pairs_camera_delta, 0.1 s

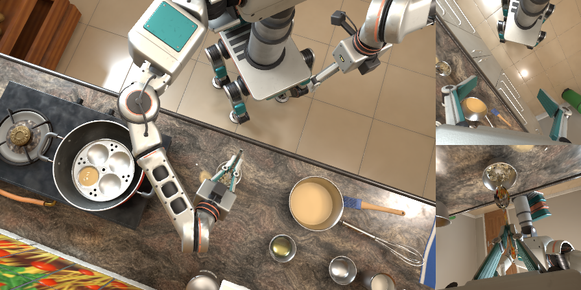R 52 54 909, 41 -62 67, -88 -47 11, 8. L 322 -186 826, 1 19 98, 90 -42 8, 144. Camera 1068, -1 -19 -98

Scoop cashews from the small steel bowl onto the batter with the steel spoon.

R: position x=+2 y=+1 z=+20 rotation rx=+1.2 ry=+0.5 rz=-0.1 grip=-1 | L: position x=+0 y=+0 z=+0
